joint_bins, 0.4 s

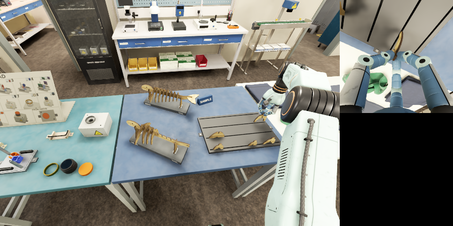R joints 37 55 46 4 74 -36, 523 -403 84, -4 0 -100, 100 -3 -4, 2, tips 0 -12 147, 6 4 146, -6 4 146. Torso joints 276. Base. Camera 52 199 662, 68 -10 -73, -14 -99 0

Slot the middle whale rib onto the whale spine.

126 118 140 128 127 129 0 128 131 127 125 126 126 131 126 126 128 128 128 128
